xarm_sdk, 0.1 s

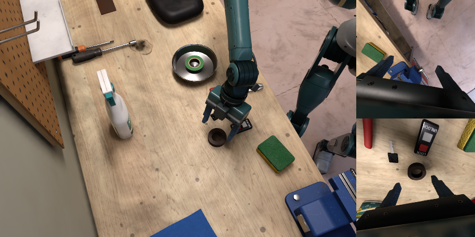R 496 -398 63, 33 -9 -94, 27 96 0, 79. L 416 -18 188, 0 0 -100, 0 100 0, 110. Camera 890 -315 934, -39 -21 -90, -42 91 -3
right.set_servo_cartesian([496.3, -398.1, 63.4, 180.0, 20.1, 164.3])
right.set_gripper_position(612)
left.set_servo_cartesian([416.2, -18.1, 188.4, 180.0, 0.0, -180.0])
left.set_gripper_position(850)

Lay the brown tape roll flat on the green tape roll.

right.set_servo_cartesian([501.4, -394.7, 51.3, 179.7, 20.5, 164.5])
left.set_servo_cartesian([416.1, -18.4, 188.5, 180.0, 0.0, -180.0])
